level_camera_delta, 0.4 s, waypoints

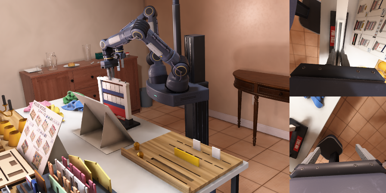R -219 440 2260, 0 100 0, 19 0 98, 110. L -249 430 1869, 4 100 -5, -74 0 -67, 15. Base. Camera 737, -2 29 96, 100 7 0

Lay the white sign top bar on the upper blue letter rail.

R500500500500500500500 L501501500500500500511 B500500500
